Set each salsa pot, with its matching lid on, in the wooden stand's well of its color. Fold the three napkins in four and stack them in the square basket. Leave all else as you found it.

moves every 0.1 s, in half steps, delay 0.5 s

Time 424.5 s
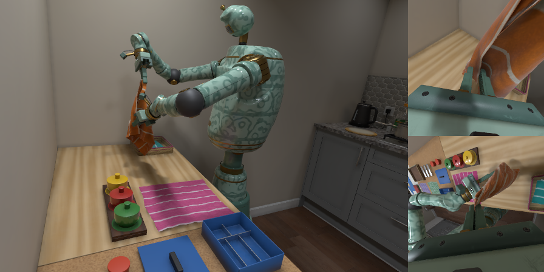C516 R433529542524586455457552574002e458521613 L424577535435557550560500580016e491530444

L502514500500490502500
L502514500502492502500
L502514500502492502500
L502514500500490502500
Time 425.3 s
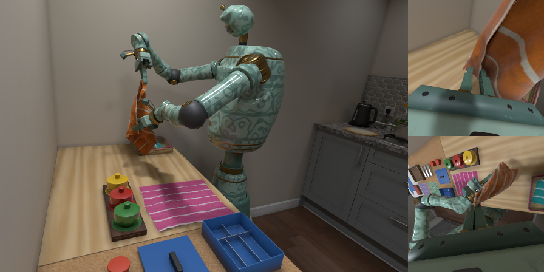C516 R433529542524586455457552574002e458521613 L424583535426555538546500589016e494541449

L500500500
hold
hold
hold
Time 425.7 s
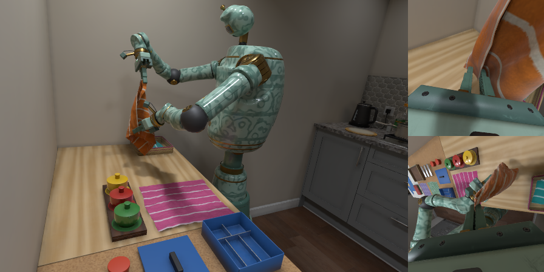C516 R433529542524586455457552574002e458521613 L424586535424555534541500591016e495545451

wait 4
L502500500500498500492
L502500500500498500492
L502498500500500500495
hold
hold
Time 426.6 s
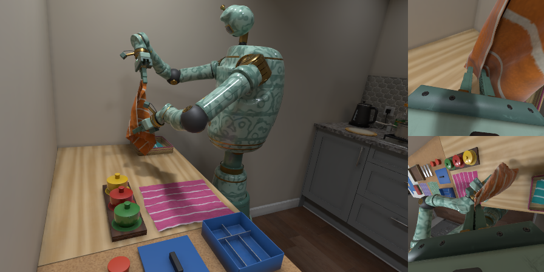C516 R433529542524586455457552574002e458521613 L424586535424555534541500591016e495545452

L500500500
hold
hold
hold
